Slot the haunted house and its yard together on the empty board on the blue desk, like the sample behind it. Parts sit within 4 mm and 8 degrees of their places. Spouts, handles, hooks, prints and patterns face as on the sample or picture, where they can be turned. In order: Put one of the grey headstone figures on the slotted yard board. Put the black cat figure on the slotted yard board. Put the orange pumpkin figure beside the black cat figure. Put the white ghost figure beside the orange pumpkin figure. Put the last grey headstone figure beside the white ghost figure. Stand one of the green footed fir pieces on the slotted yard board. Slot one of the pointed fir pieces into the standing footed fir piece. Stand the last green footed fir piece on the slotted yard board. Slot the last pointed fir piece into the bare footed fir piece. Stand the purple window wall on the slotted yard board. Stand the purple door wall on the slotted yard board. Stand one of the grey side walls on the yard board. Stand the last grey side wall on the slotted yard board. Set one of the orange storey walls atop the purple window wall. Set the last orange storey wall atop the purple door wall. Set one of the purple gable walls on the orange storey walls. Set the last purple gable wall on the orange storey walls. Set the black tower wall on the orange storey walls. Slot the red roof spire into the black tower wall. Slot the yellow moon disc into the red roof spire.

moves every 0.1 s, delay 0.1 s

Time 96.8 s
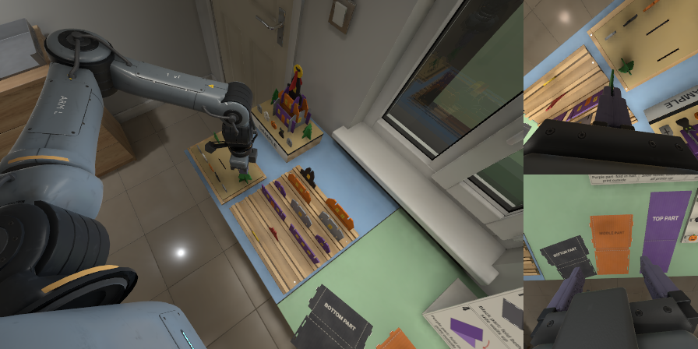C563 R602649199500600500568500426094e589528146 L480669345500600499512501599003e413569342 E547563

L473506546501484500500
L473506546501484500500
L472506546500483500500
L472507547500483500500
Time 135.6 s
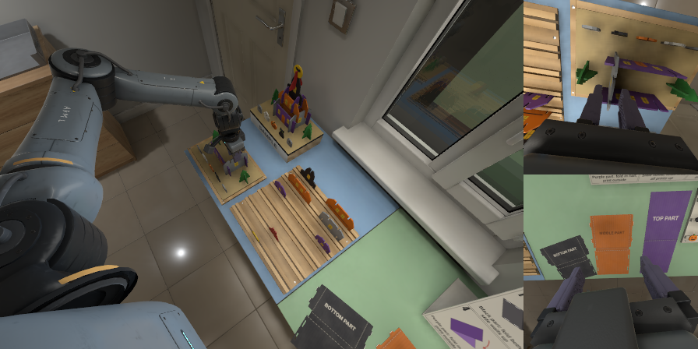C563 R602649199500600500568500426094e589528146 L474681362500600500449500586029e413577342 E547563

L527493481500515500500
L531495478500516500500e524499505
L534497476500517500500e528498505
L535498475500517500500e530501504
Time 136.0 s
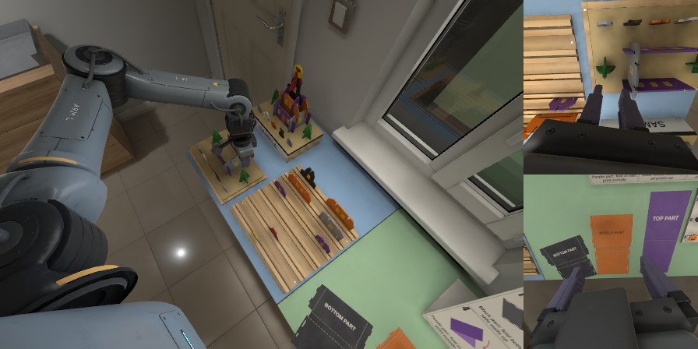C563 R602649199500600500568500426094e589528146 L486678353500600500470500595029e423576344 E547563

L534500475500516500500e533501503
L534501475500516500500
L534501475500516500500
L534502475500516500500
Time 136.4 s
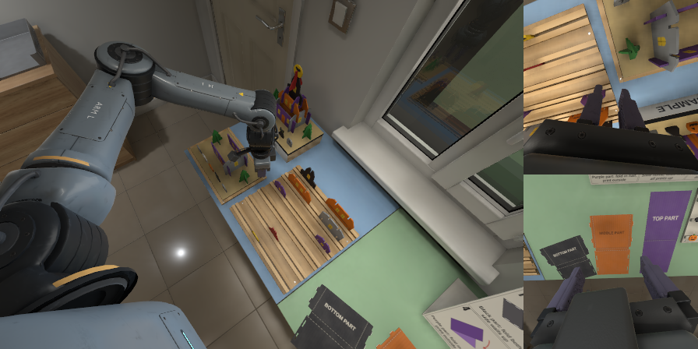C563 R602649199500600500568500426094e589528146 L504678341500600501499499600029e438577345 E547563

L534503476500516500500
L534503476499516500500
L534503476499517500500
L534504475500517500500e536500491
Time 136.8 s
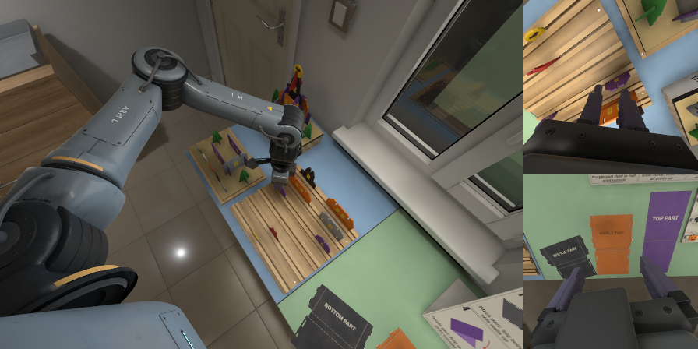C563 R602649199500600500568500426094e589528146 L517679331500600500521500598029e454579342 E547563

L534504475500516500500
L534504476500516500500
L534504476500516499500
L533504475500516499500
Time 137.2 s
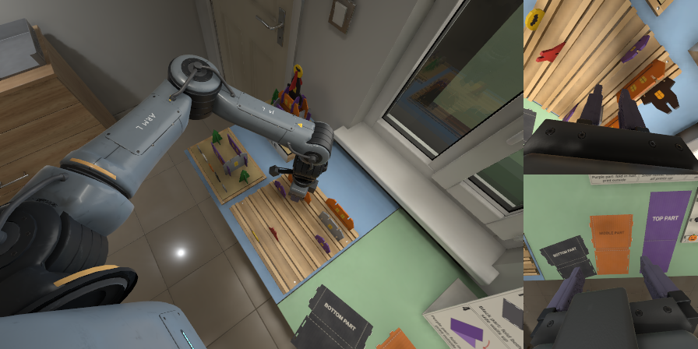C563 R602649199500600500568500426094e589528146 L532681320500600500545500589029e471580336 E547563

L533504475500516500500
L534504475500517500500e538499477
L535503476500517500500
L533502477500516500500
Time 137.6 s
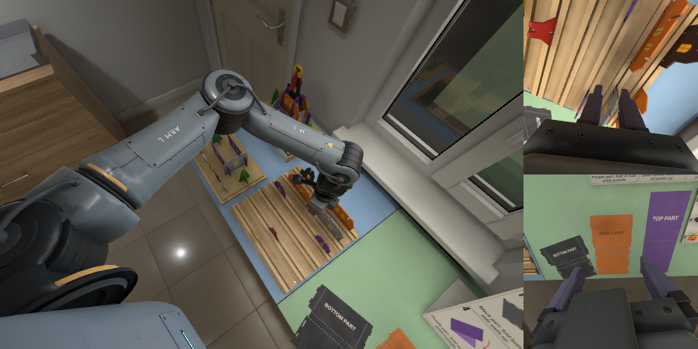C563 R602649199500600500568500426094e589528146 L548682309500600500567500574029e487580326 E547563

L528502479500515499500
L521501484500513499500
L514500490500511500500
L508500496
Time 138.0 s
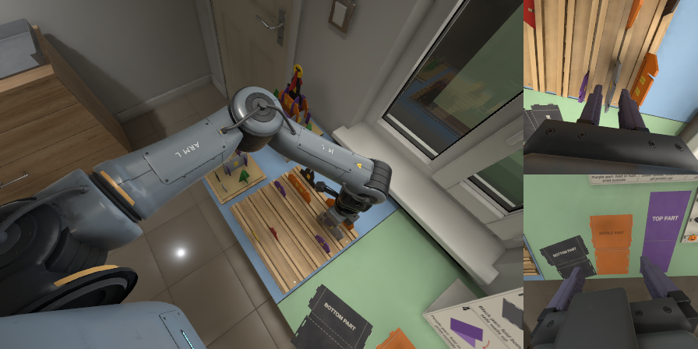C563 R602649199500600500568500426094e589528146 L559683300500600500581500558029e496581317 E547563

hold
L500500500500500500500
hold
L500501500
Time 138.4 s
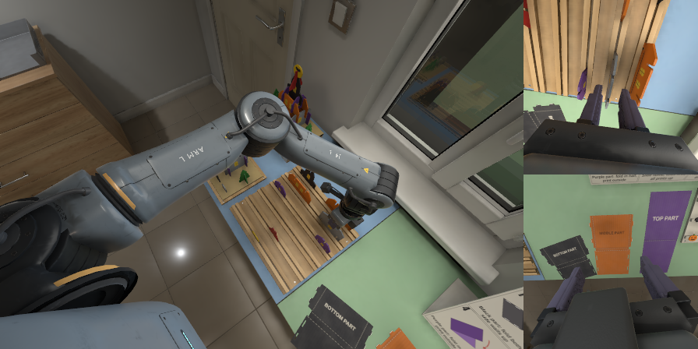C563 R602649199500600500568500426094e589528146 L560683300500600500583500556029e497581317 E547563

L499505500
L499510500
L499514500
L500515500
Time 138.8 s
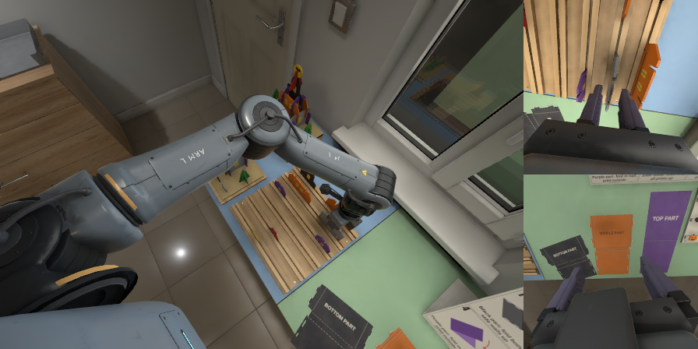C563 R602649199500600500568500426094e589528146 L560687300500600500583500556029e497583316 E547563

L500513500
L500510500501500500471
L500506500
L500504500
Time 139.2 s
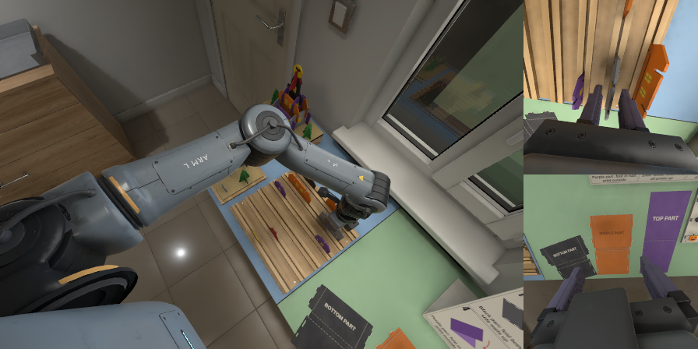C563 R602649199500600500568500426094e589528146 L560692300500600501583500556029e498586314 E547563

hold
hold
hold
hold
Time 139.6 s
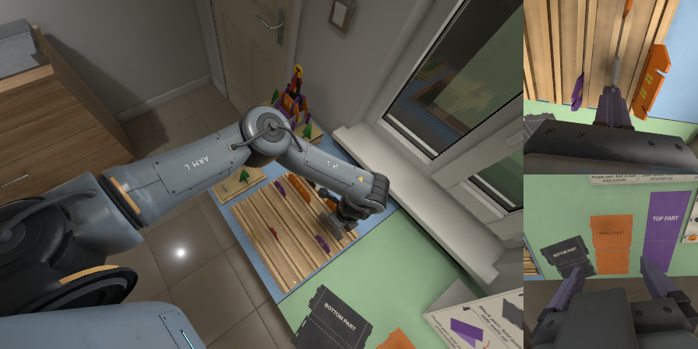C563 R602649199500600500568500426094e589528146 L560692300500600501583500556003e498586314 E547563

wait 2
L500497500
L500493500
L500490500
L499487501
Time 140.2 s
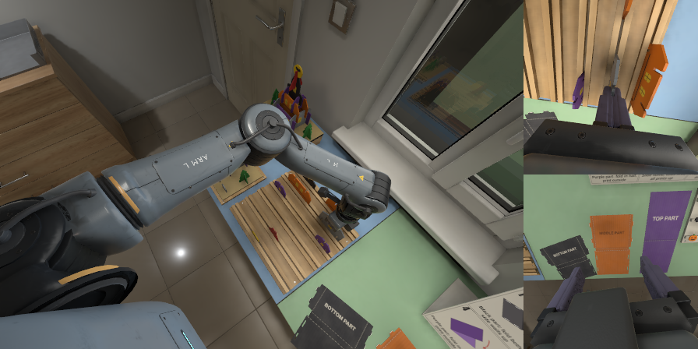C563 R602649199500600500568500426094e589528146 L560690300500600501583500556003e497585315 E547563

L494484505500496500500
L486483512500491500500
L476483521499487500500e476487526
L468482527499485500500
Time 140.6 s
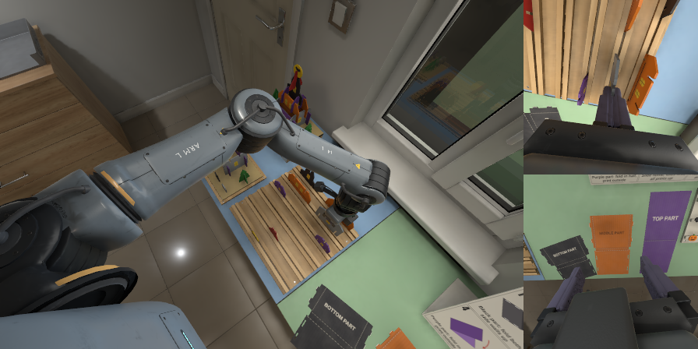C563 R602649199500600500568500426094e589528146 L554682305500600500576500565003e491580323 E547563

L463481531500484500500
L461482533500483500500
L460485533500484501500
L460486533500484501500
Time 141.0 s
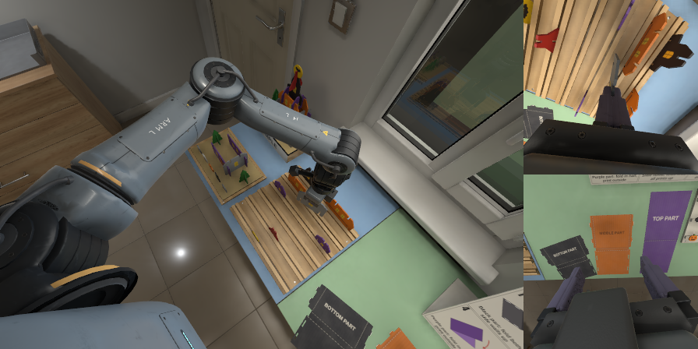C563 R602649199500600500568500426094e589528146 L534674321500600501554499584003e472576336 E547563

L461487533500484500500e458490518
L460489534500484500500e458490515
L460490534500483500500
L460491533499483501500
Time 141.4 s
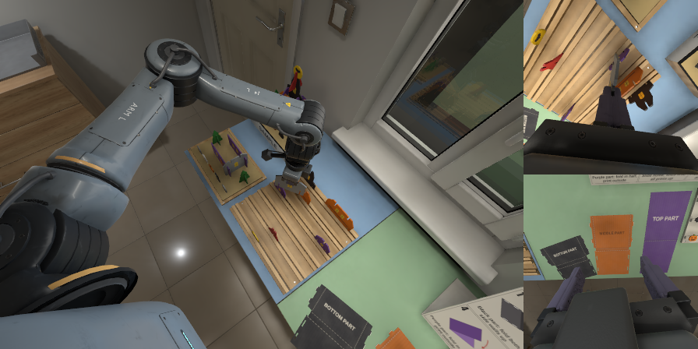C563 R603651199500600500568500427094e591530146 L519671334500600501533499594003e452574342 E547563

L461492533500484501500
L460493533500484500500
L460494533500484500500
L460495533500484500500
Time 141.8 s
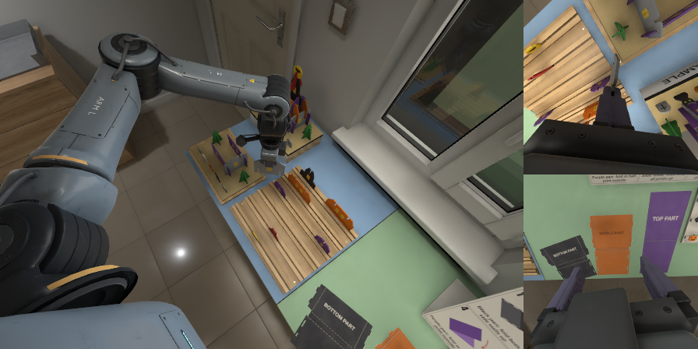C563 R603651199500600500568500427094e591530146 L500668349500600500508500600003e433573343 E547563

L461496534500483500500e467495499
L460497534500483501500
L460498533500484501500
L461500533501484500500
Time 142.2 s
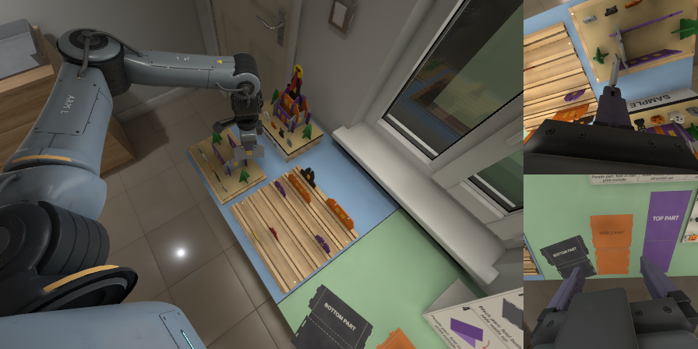C563 R602649199500600500568500426094e589528146 L483664365499600500483500599003e419570344 E547563

L461503533501484500500
L460505533500484500500
L462507532500484500500
L466508529500484500500
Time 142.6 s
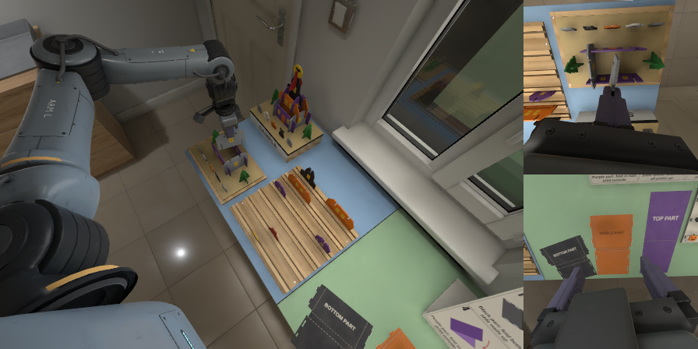C563 R602649199500600500568500426094e589528146 L465667379500600500459500591003e410571341 E547563

L474509522501486500500
L484509514501489500500e498501500
L492506507e501498501
L498503502500499501500
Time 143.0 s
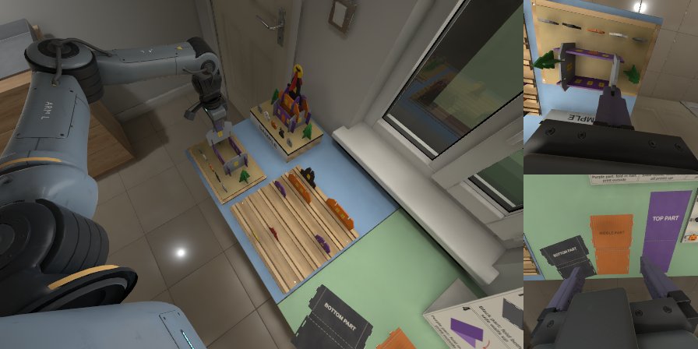C563 R602649199500600500568500426094e589528146 L457670386500600500445500584003e408572341 E547563

hold
L501501499500500500500
L500500500
hold
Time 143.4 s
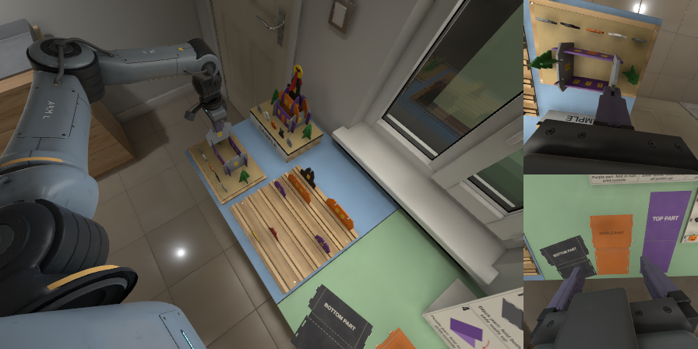C563 R602649199500600500568500426094e589528146 L457671386499600500445499583003e409572341 E547563

hold
L501502500
L500504499
L500505499
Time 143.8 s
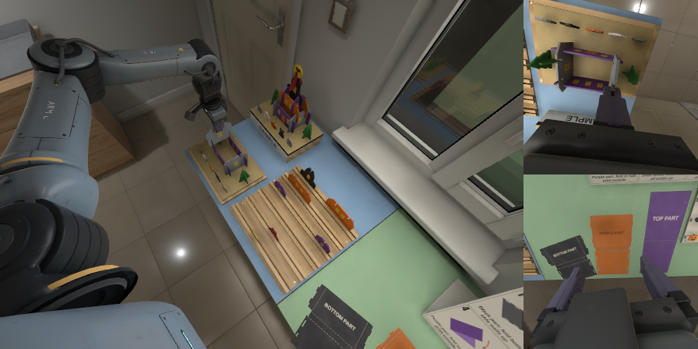C563 R602649199500600500568500426094e589528146 L457672386499600500445499583003e409572341 E547563

L500506500
L500506500
L500505500
L500505500
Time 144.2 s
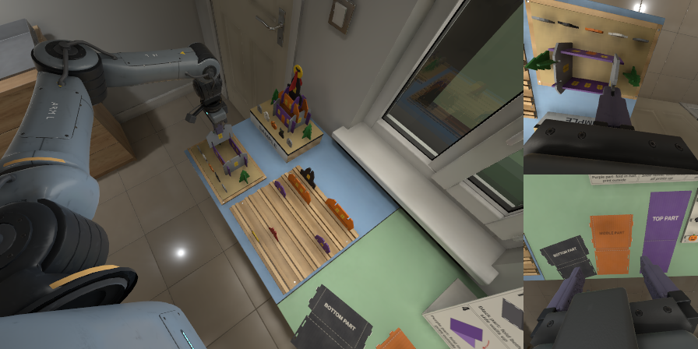C563 R602649199500600500568500426094e589528146 L457674386499600500445499583003e409573341 E547563

L500506500
L500507500
L499507499
L499507499
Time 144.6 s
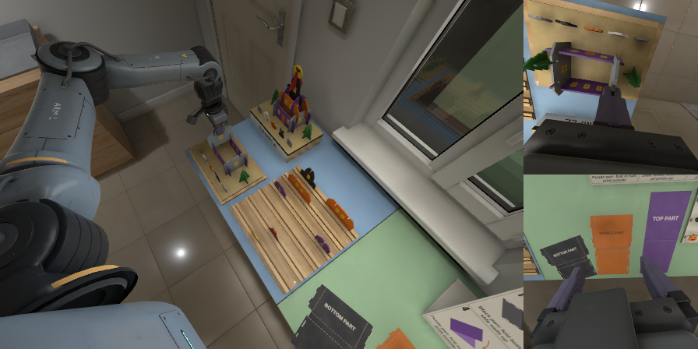C563 R602649199500600500568500426094e589528146 L457676386499600500445499583003e410574341 E547563

L499507499
L500507499
L500508499
L500508499
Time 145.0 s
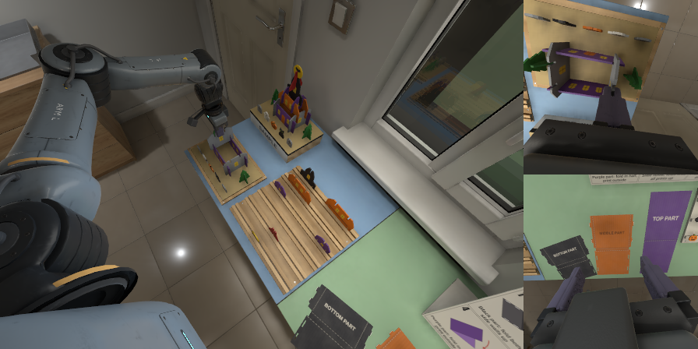C563 R602649199500600500568500426094e589528146 L457679386499600500445499583003e411575341 E547563

L499507499
L499507499
L499508499
L500508499
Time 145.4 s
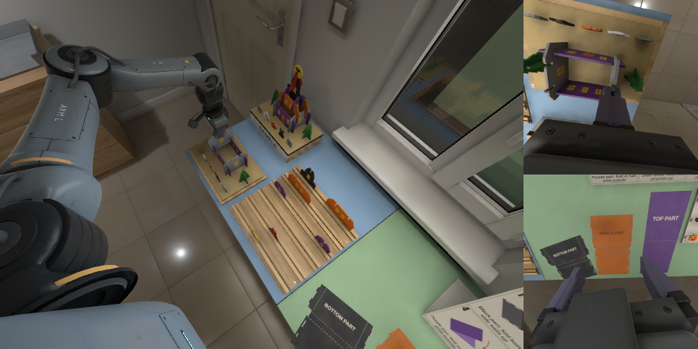C563 R602649199500600500568500426094e589528146 L457681386499600500445499583003e412576341 E547563

L500507499
L499507499
L499508499
L499510499
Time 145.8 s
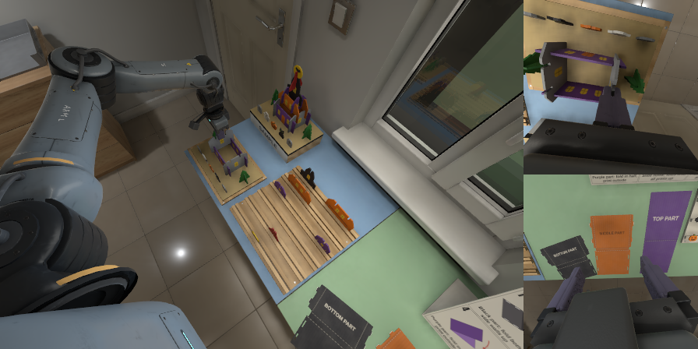C563 R602649199500600500568500426094e589528146 L458683387499600500445500583003e413577342 E547563

L499510499
L499508499
L499507499
L499508499
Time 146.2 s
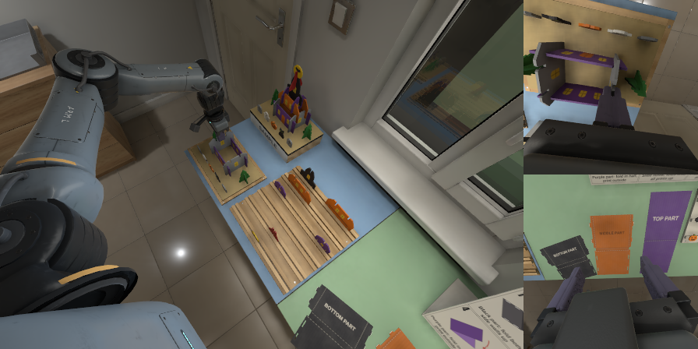C563 R602649199500600500568500426094e589528146 L457686387499600500445500583003e413578342 E547563

L499508499
L499508499
L499508499
L499508499
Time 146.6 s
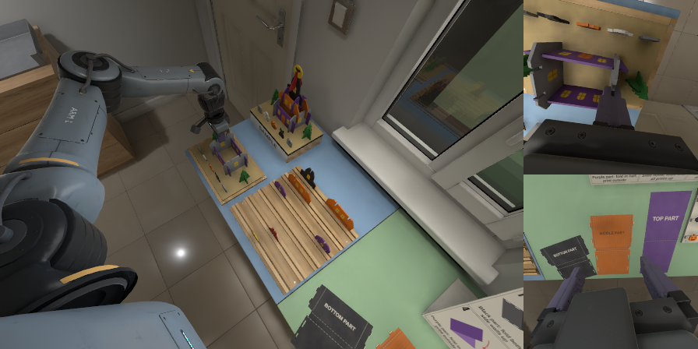C563 R602649199500600500568500426094e589528146 L457688387499600500445499583003e414579342 E547563

L499508499
L499507498
L499506498
hold
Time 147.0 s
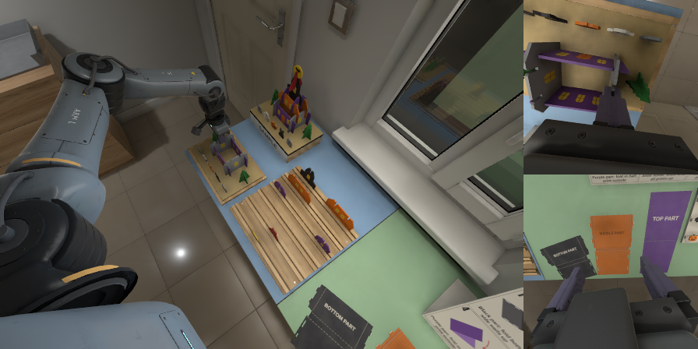C563 R602649199500600500568500426094e589528146 L457690387499600500445499583003e415580342 E547563

hold
L499504498
hold
hold
L499504498
L499505498
hold
L499505498
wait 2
L499503498
L500501499
L500500499
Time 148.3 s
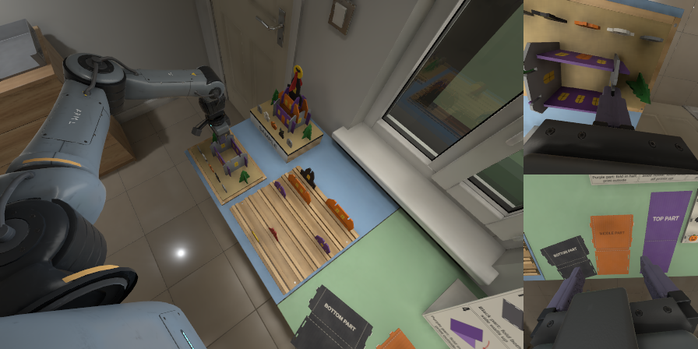C563 R602649199500600500568500426094e589528146 L457690386499600500445499583003e415580342 E547563

L500500499500500500526
hold
hold
hold
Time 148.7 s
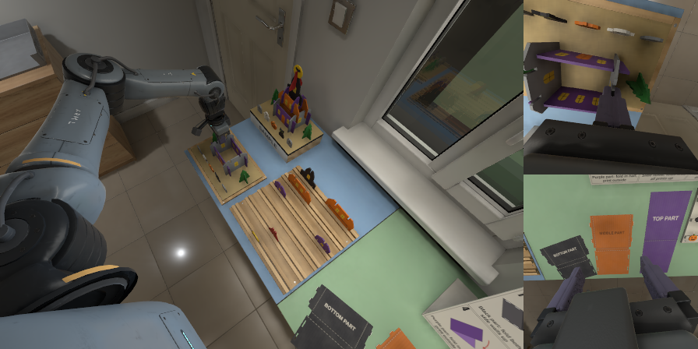C563 R602649199500600500568500426094e589528146 L457690386499600500445499583011e415580342 E547563

hold
hold
hold
hold
L500494500
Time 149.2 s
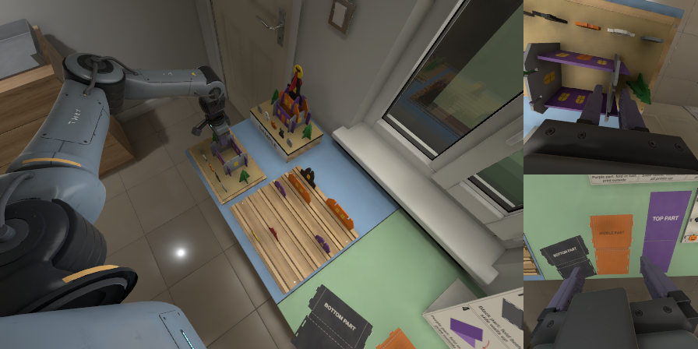C563 R602649199500600500568500426094e589528146 L457690386499600500445499583029e415580342 E547563

L500488500
L499483501
L500482500
L506484497500504500500
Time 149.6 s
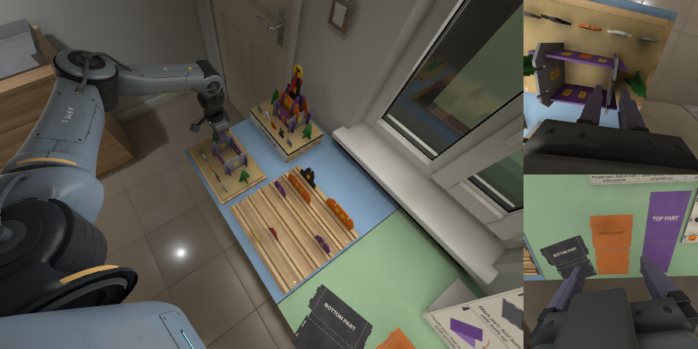C563 R602649199500600500568500426094e589528146 L457683386499600500445499583029e412577342 E547563

L512488493500510500500
L519491487499514500500e506492502
L526494483499517500500
L531496482500518500500
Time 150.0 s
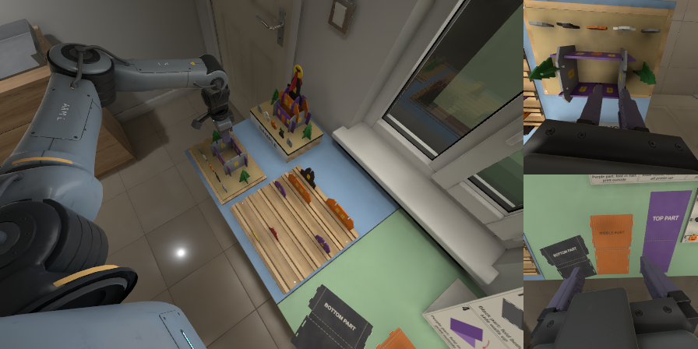C563 R602649199500600500568500426094e589528146 L466679381499600500463500593029e415574342 E547563

L532498480500518500500
L533500479500518500500
L533501479500517500500
L533502479500517500500
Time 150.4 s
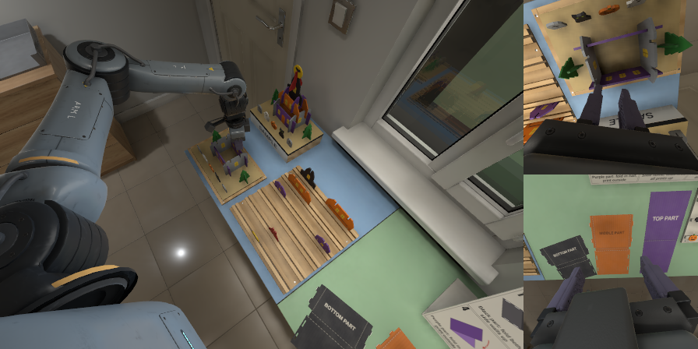C563 R602649199500600500568500426094e589528146 L480679372499600501490499599029e422575344 E547563

L533503479499518500500
L533503479499518500500e526499502
L533503479500518499500e527497502
L532504480500518499500e525500500
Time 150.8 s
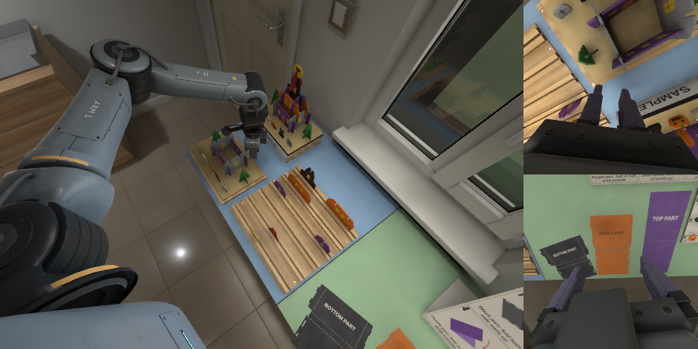C563 R602649199500600500568500426094e589528146 L497680361500600500521500598029e434575345 E547563

L533504480500518500500
L533505479500518500500
L534505479500517500500
L532505480500517500500
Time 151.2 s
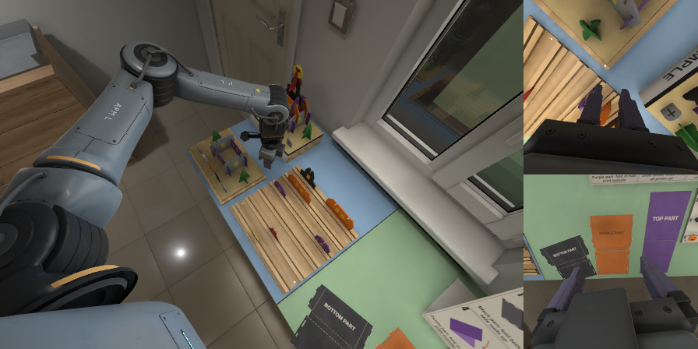C563 R602649199500600500568500426094e589528146 L510682353500600500544500590029e447577344 E547563

L533504479500518499500
L533504479500518500500
L532504480500518500500e533500491
L531503480500518500500e531500490
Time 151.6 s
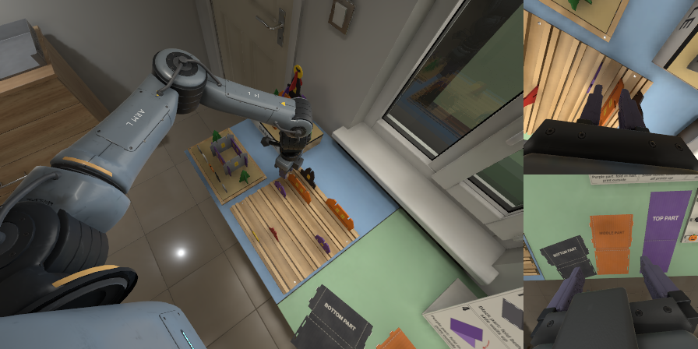C563 R602649199500600500568500426094e589528146 L525684344500600500567500574029e461578340 E547563

L528502483500517500500e528499489
L522501487500514499500
L515501491500511499500
L506501496500507500500
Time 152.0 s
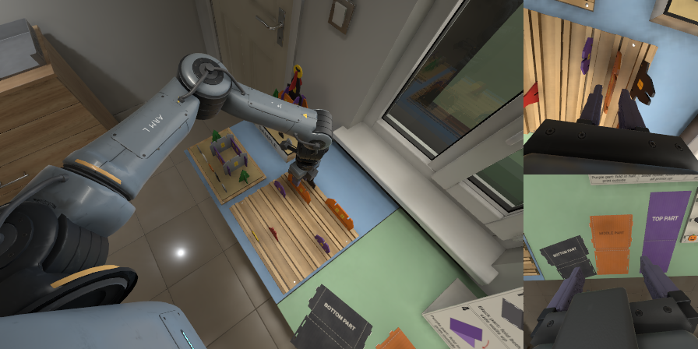C563 R602649199500600500568500426094e589528146 L534685338500600500582500557029e471577336 E547563

hold
hold
hold
hold
L500505500
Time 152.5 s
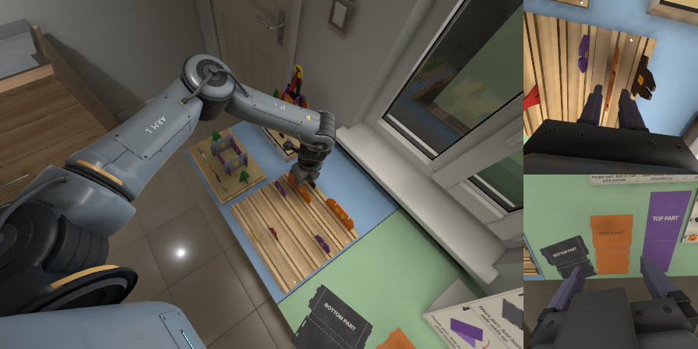C563 R602649199500600500568500426094e589528146 L535685337500600500583500555029e471577336 E547563

L500510500
L500514499
L500515499
L500513500
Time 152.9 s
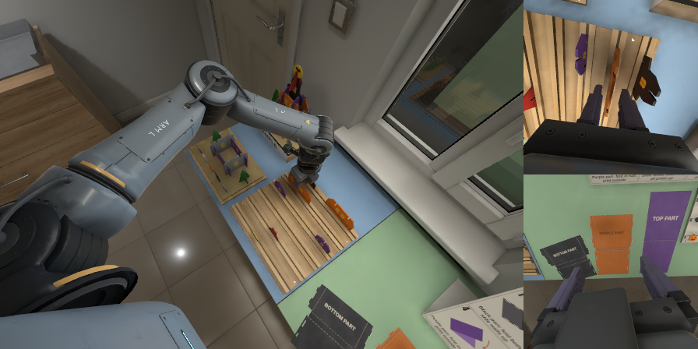C563 R602649199500600500568500426094e589528146 L535690337500600500583500555029e473581335 E547563

L500510500500499500471
L500507500
L500504501500500500500
hold
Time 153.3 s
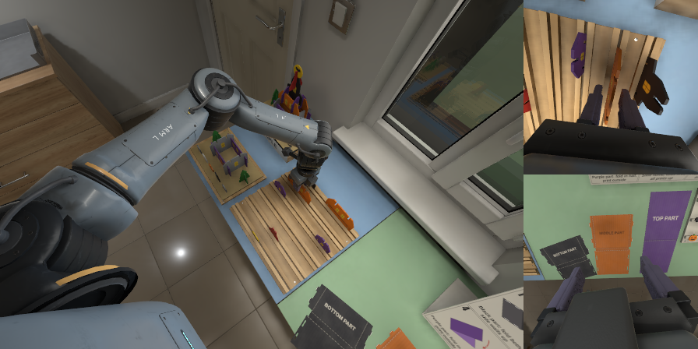C563 R602649199500600500568500426094e589528146 L535694337500600500583500556029e473583334 E547563

hold
hold
hold
hold
hold
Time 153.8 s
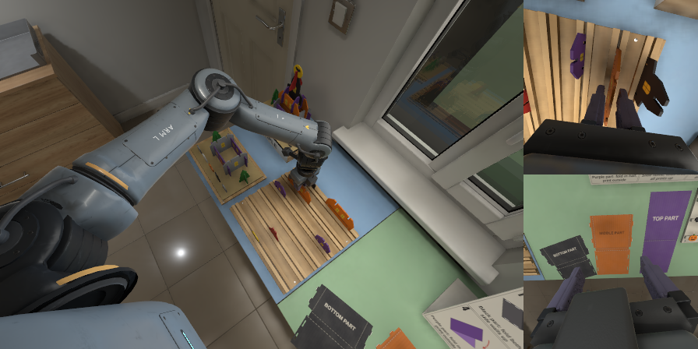C563 R602649199500600500568500426094e589528146 L535694338500600500583500556004e473583334 E547563

hold
hold
L500496499
L500492499
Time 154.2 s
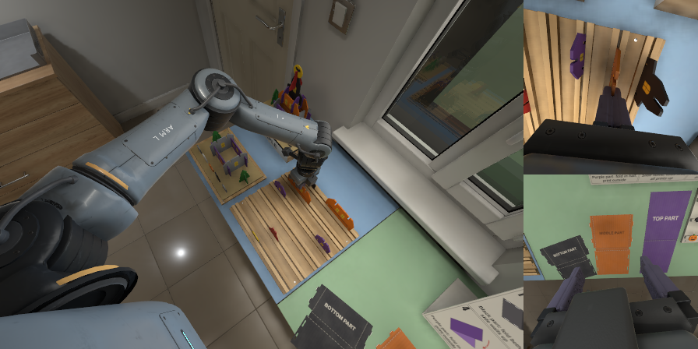C563 R602649199500600500568500426094e589528146 L535693337500600500583500556003e473583334 E547563

L500488500
L499484501
L494481504
L487480508
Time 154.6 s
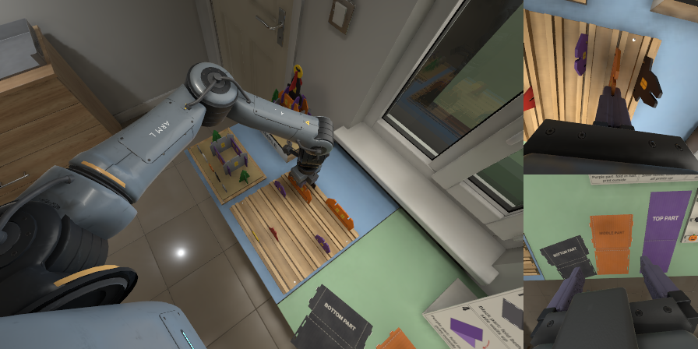C563 R602649199500600500568500426094e589528146 L534687338500600500583500556003e470579336 E547563

L477479515
L468479520e469481514
L464479522
L462480523
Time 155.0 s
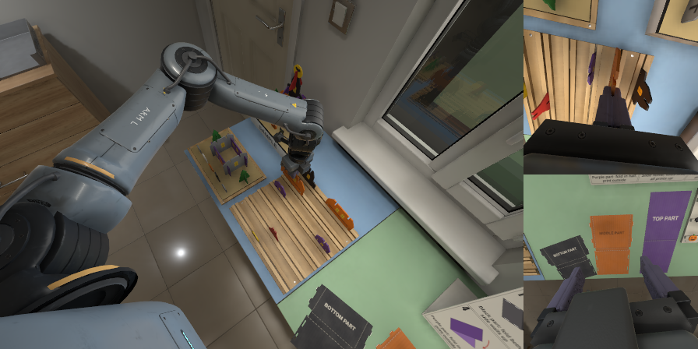C563 R602649199500600500568500426094e589528146 L523678345500600500583500556003e457571342 E547563

L461482524
L461485524
L461487524
L461490524
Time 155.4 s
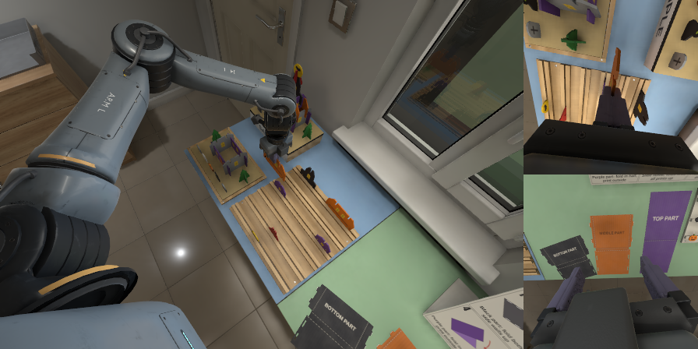C563 R602648199500600500568500426094e589528146 L506670356500600500583500556003e439566345 E547563

L461492524e466494500
L461494524e470494498
L461495525e471497497
L461497524e473500496
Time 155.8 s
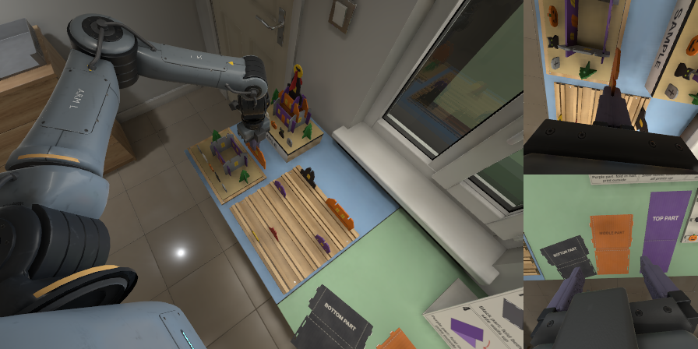C563 R602649199500600500568500426094e589528146 L488667366500600500583500556003e424564344 E547563

L463499523e474499496
L467500521
L475500516
L483501510
